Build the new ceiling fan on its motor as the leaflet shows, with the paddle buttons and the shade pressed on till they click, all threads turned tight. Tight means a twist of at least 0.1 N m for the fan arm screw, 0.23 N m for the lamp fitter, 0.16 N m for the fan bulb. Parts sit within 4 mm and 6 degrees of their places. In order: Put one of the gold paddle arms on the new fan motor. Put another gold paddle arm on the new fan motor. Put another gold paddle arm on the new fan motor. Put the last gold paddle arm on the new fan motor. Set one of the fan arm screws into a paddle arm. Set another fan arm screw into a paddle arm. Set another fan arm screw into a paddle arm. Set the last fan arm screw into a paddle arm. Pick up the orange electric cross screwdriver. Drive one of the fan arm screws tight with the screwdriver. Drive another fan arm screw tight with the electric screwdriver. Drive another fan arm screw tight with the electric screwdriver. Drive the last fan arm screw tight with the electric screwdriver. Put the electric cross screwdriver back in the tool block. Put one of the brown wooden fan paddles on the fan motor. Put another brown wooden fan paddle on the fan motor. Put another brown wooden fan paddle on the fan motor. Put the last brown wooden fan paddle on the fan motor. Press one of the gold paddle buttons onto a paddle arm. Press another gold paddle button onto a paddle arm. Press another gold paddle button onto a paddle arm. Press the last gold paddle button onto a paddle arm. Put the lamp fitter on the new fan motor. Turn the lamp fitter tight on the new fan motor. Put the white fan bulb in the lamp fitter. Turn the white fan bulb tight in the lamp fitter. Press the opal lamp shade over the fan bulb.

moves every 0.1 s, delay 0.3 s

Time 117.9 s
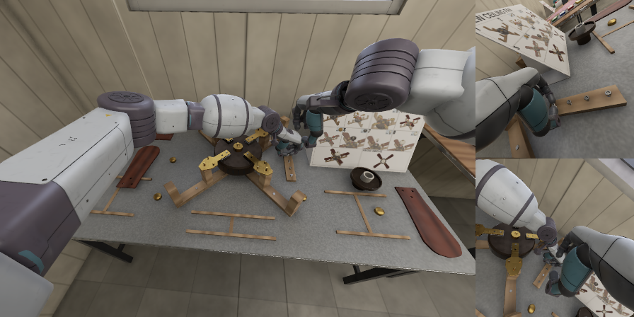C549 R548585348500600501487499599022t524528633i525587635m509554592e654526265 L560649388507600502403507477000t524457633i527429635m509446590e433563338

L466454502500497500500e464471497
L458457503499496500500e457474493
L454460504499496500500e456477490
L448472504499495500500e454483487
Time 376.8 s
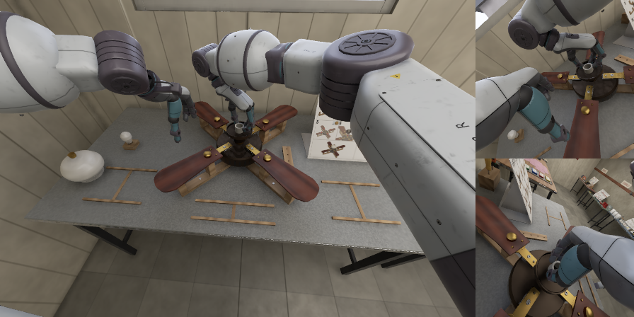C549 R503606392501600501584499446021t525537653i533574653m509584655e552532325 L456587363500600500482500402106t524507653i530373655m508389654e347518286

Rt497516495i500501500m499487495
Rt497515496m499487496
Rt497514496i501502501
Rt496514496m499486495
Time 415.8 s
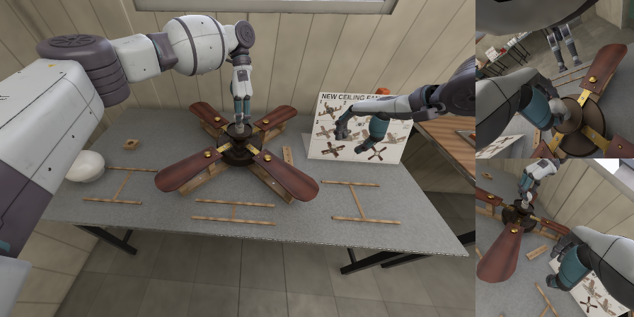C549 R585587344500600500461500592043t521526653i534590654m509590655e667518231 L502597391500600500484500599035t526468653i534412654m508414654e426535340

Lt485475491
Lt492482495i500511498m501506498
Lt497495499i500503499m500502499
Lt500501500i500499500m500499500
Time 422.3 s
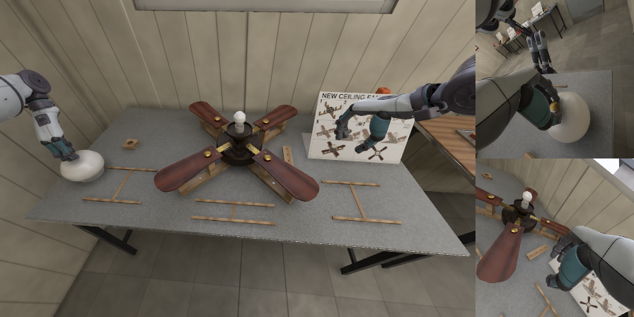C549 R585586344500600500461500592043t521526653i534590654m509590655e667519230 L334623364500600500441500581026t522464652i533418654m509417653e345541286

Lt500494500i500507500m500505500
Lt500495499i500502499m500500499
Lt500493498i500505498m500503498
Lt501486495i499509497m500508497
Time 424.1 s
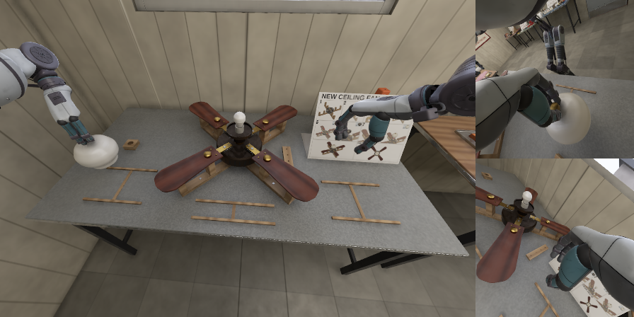C549 R585587344500600500461500592043t521526653i534590654m509590655e667519231 L361604368499600500430499571014t521459653i534425655m509425654e343536283

L558475508500491498500e507493511
L557476508499491499500t502483495i498509497m500508497e509494513
L557475509500491499500t502484495m500507497e510491514
L557475509500491499500t502485495
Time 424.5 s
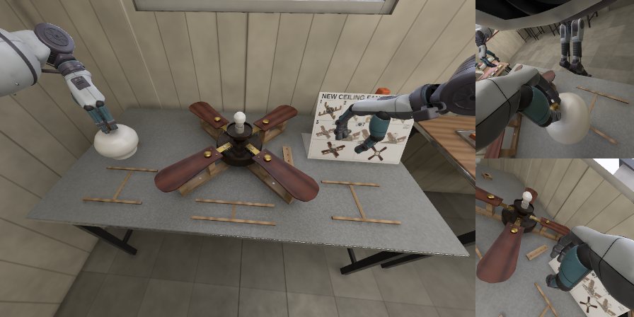C549 R585586344500600501461500592043t521526653i534590654m509590655e667519231 L385593372499600500422499562014t521459653i534425655m509425654e345532286

L558475508500491499500i499508497
L558476508500492499500t502486495e514491517
L557476508500492499500e515489518
L557475508500491499500t502484495i498509497e517488518
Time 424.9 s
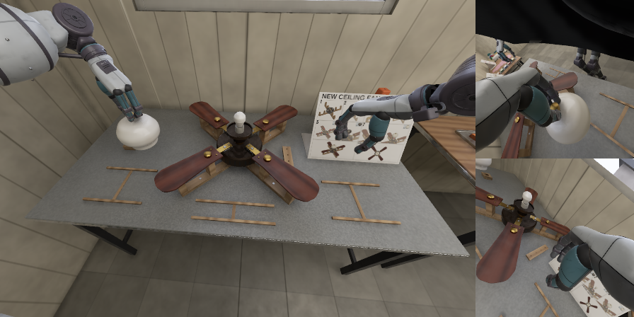C549 R585587344500600500461500592043t521526653i534590654m509590655e667519231 L409583376499600500414499551014t522459653i534425655m509425654e349529292

L558475508501491499500t503481494i498510497m499508497e518488518
L558474509501491499500t503480494m499509497e520487519
L557476508500491499500m499509496e523487521
L558475509500491499500i498511496e524486520
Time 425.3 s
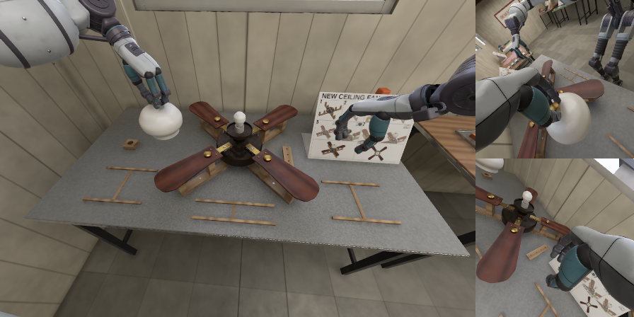C549 R585586344501600500461500592043t521526653i534590654m509590655e667519230 L433573379499600499408499540014t522460653i534425654m509425654e356524300

L558476509501491499500t502481494e525485519
L558475509501492499500e528482519
L557476508500492499500e531482520
L558474508501491499500e532482519
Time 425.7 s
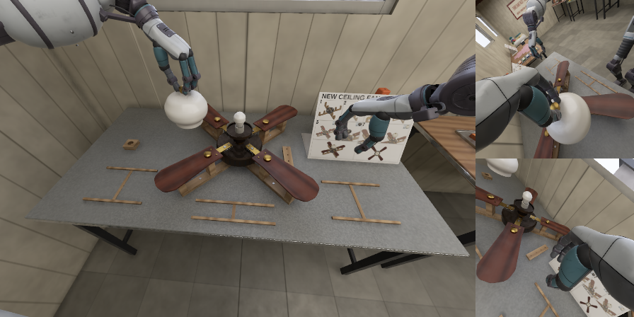C549 R585587344501600500461500592043t521526653i534590654m509590655e667519231 L458563383499600499404499527014t522459653i534425655m509425654e366519309

L557477508501491499500e533483518
L552488508501492499500t502482494i498510497m500508497e531487516
L544500508501493499500e527492514
L527514505
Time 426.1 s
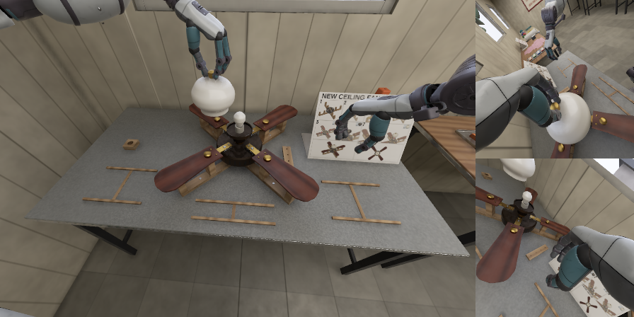C549 R585586344501600500461500592043t521526653i534590654m509590655e666519231 L482552387499600499401499515014t522459653i534425654m509426654e379510318

L510522502501498499500
L500528501
L499527501t502483495m499508497e496512501
L500526500e497510501
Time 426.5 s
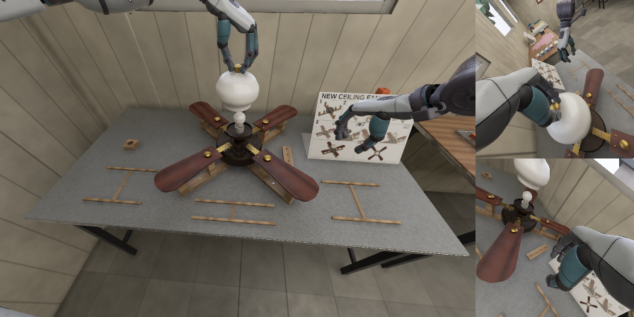C549 R585586344500600500461500592043t521526653i534590654m509590655e666519231 L500552390499600500400499506014t522459653i534425655m509425654e390507324

L501525500i498510497e498509501
L501526500m500507497e500511503
L500525500e499511502
L499521500e499510502
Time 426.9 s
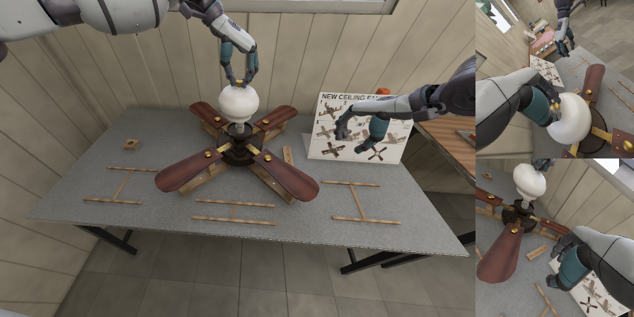C549 R585587344501600501461500592043t521526653i534590654m509590655e667519231 L501564390500600500400500505014t522459653i534425655m509425654e389512324

L499520499t502484495i498509497e499511502
L500509500e501502501
hold
hold
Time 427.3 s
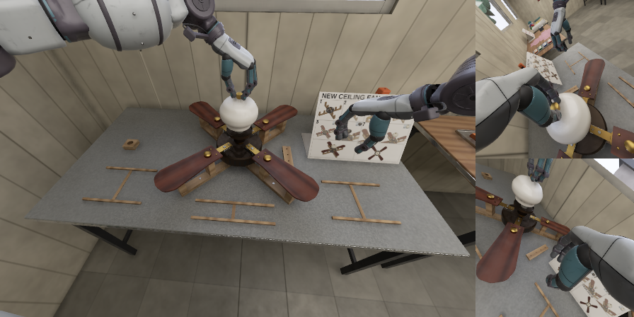C549 R585586344500600500461500592043t521526653i534590654m509590655e666519230 L501575390500600500400500505014t522459653i534425655m509425654e388517325

hold
hold
hold
L502502500
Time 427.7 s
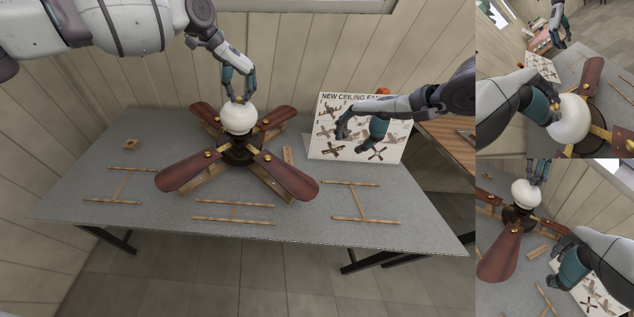C549 R585586344500600500461500592043t521526653i534590654m509590655e666519231 L501578390500600500400500505014t522459653i533424655m509425654e388518325

L503505500501500499500
L503506500
L501506500
L500506499
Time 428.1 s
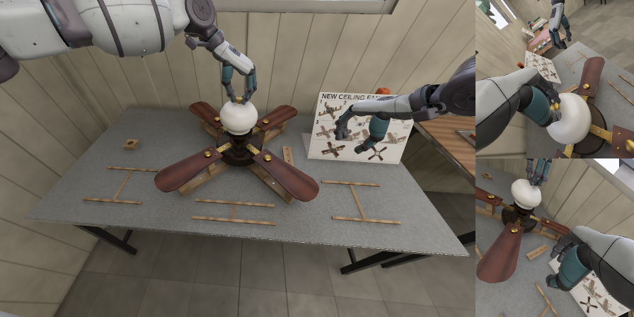C549 R585586344500600500461500592043t521526653i534590654m509590655e667519231 L501578390500600500400500505014t522459653i533424655m509425654e388518325

L499506499
hold
L500500500
hold
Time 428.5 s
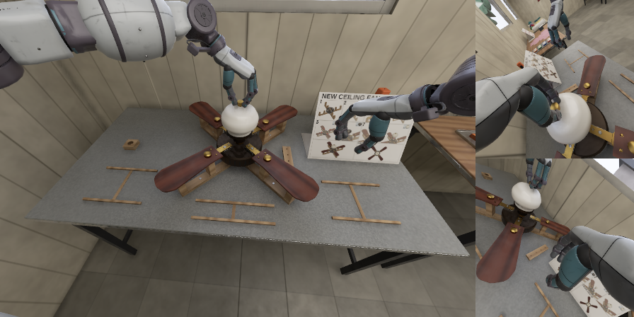C549 R585586344500600500461500592043t521526653i534590654m509590655e667519230 L502581390501600501400501505014t522459653i533424655m509425654e388520325

hold
L500504500
L500508500
L500511500
L500514500
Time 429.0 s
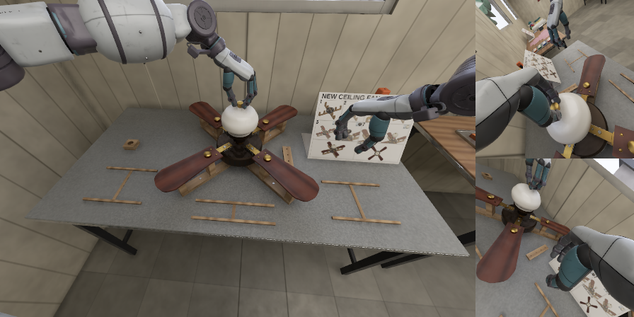C549 R585586344500600500461500592043t521526653i534590654m509590655e667519231 L502582390501600501400501505014t522459653i533425655m509426654e388520325

L500515501t502482494i499509497
L500514501t501481494m499507497
L500509501i499509497m499507497
L500504500t502479493i498510497m499508496
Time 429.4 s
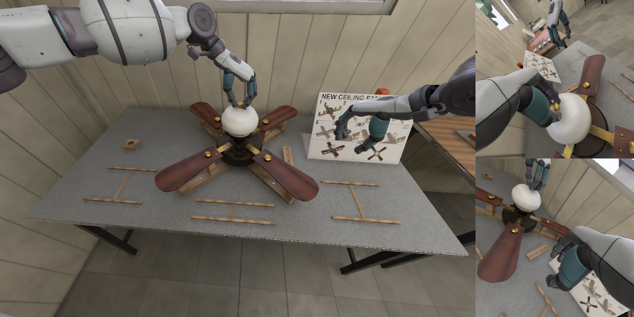C548 R585586344500600501461500592043t521526653i534590654m509590655e667519231 L502583391501600502400501505014t522460653i533425654m509426654e388521326

L501499500e501496500
L501495500e500494499
L501495500t502479493e501497500
L501495500e501497500
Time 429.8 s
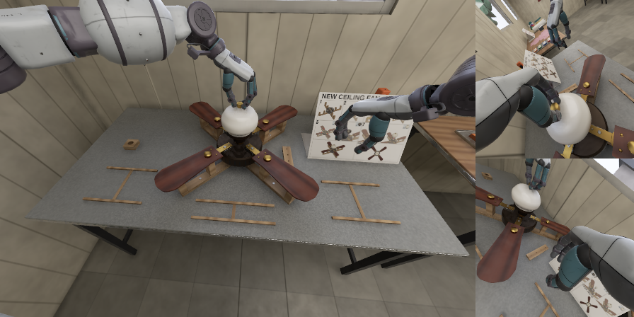C549 R585587344500600500461500592043t521526653i534590654m509590655e667519231 L501582390501600501400501505014t522460653i534425654m508427654e388521326

hold
hold
hold
hold
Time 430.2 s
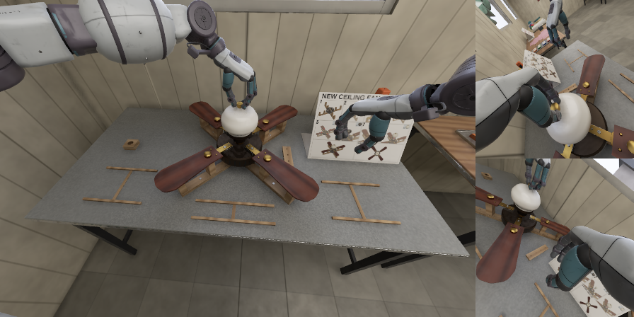C549 R585587344500600501461500592043t521526653i534590654m509590655e667519230 L501582390501600501400501505014t522460653i533425655m508427654e388521325

L501496500t501485496i499508498m500505498
Lt500495499i500503499m500502499
Lt500501500i500499500m500499500
hold
Li499499500m500499500
Lt500500499i500499500m500499500
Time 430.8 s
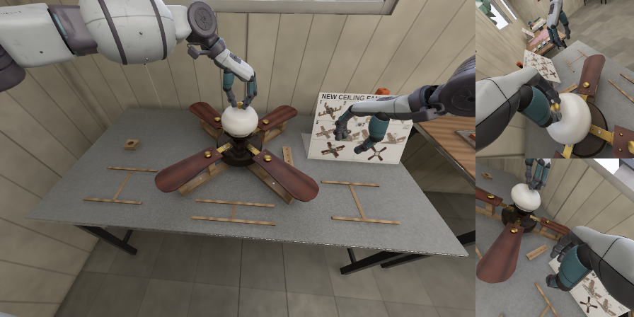C549 R585587344500600500461500592043t521526653i534590654m509590655e667519231 L502582390501600501400501505016t522461653i534425655m508426654e388521325

Lt500502500i500497500m500497500
Lt500506499i500493499m500492500
Lt500506500i500493500m500492501
Lt500503500m501494501
L500499500
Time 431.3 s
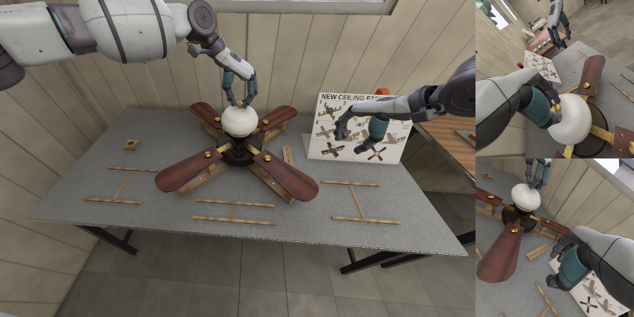C549 R585587344500600500461500592043t521526653i534590654m509590655e667519231 L502582390501600501400501505020t522464653i534423655m508424654e388520325

L499491500
L496482500500499500500
L484478499500495500500
L469480498500491500500e473489481
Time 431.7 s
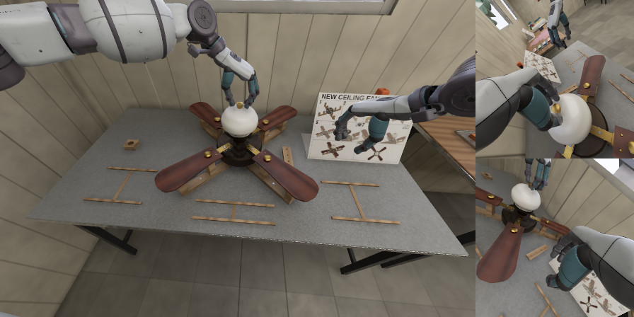C549 R585587344500600500461500592043t521526653i534590654m509590655e667519231 L502581390501600501400501505032t522469653i534416655m509416655e388520326

L453491498500486500500e462491473
L442504498499483500500e455499467
L438510498499482500500e454504464
L439512498500482500500e457506463
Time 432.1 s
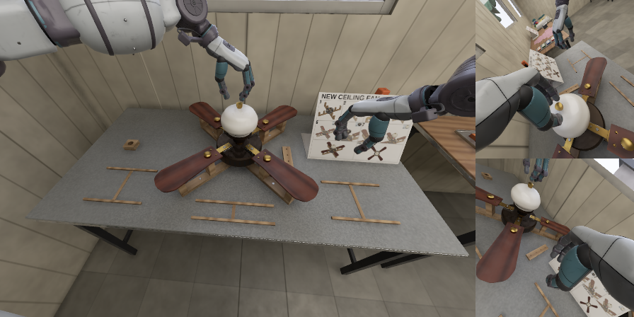C549 R585587344500600500461500592043t521526653i534590654m509590655e666519230 L495573390501600501400501498032t522468653i534416655m509416655e382516321

L441512498500482500500e460506462
L440512497499482500500e463510462
L440510498499482500500e466508461
L439513498500481501500
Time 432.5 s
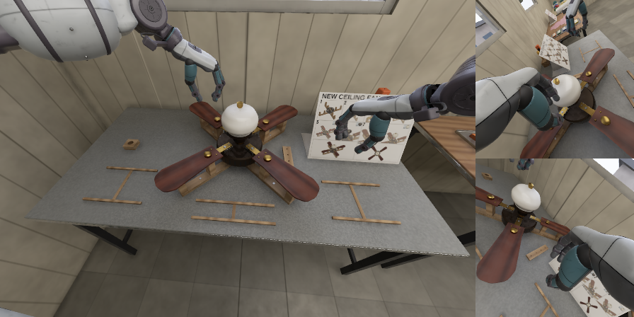C549 R585586344500600501461500592043t521526653i534590654m509590655e667519230 L470575389501600501404501472032t522468653i534416655m509416655e363517306

L440511498500481501500
L441512498499482501500
L446511498500484501500e479511466
L452510499500486500500e484509472
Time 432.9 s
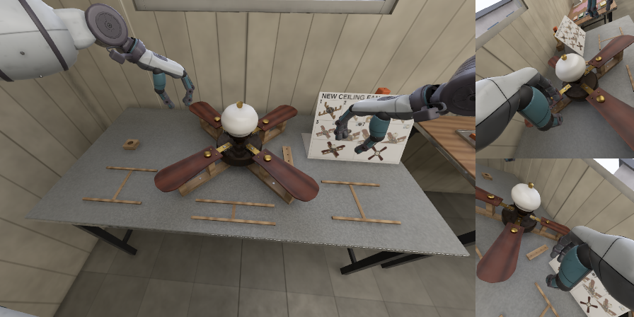C549 R585586344500600501461500592043t521526653i534590654m509590655e667519230 L444581388501600501415501447032t522468653i534416655m509416655e348521289

L465506499500489500500e489506479
L477505499500493501500
L489502500500497501500
hold
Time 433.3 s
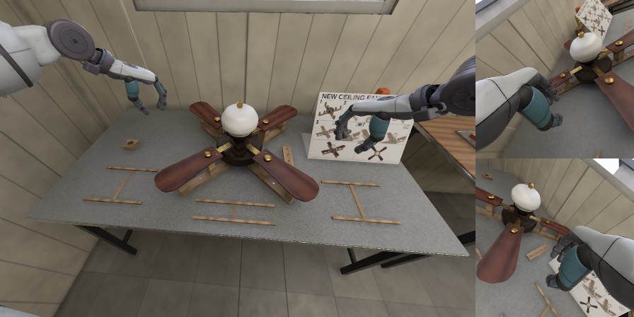C549 R585586344500600501461500592043t521526653i534590654m509590655e667519231 L420585387501600500431501428032t522468653i534416655m509416655e339527275

hold
hold
hold
hold
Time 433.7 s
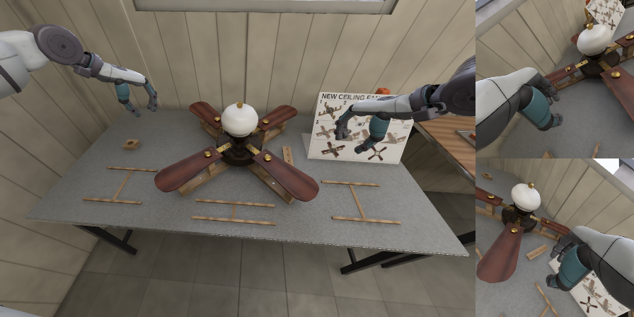C549 R585586344500600500461500592043t521526653i534590654m509590655e667519231 L414587386500600500436500423032t522468653i534416655m509416655e337528271

hold
hold
hold
hold
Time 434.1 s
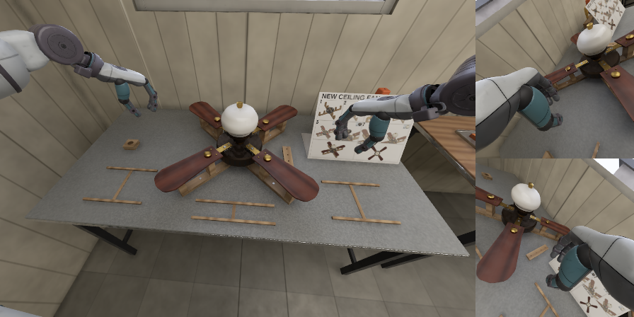C549 R585586344500600500461500592043t521526653i534590654m509590655e667519231 L414587386500600500436500423032t522468653i534416655m509416655e337528271

hold
hold
hold
hold
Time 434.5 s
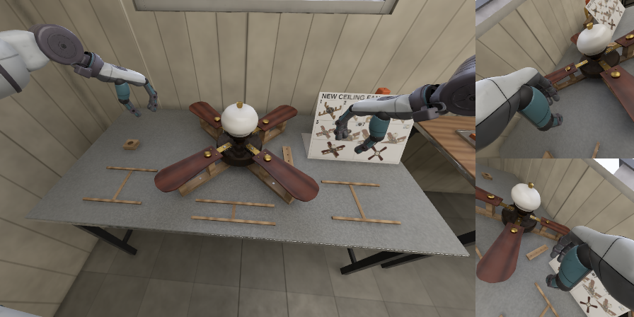C549 R585586344500600500461500592043t521526653i534590654m509590655e667519231 L414587386500600500436500423032t522468653i534416655m509416655e337528271

done
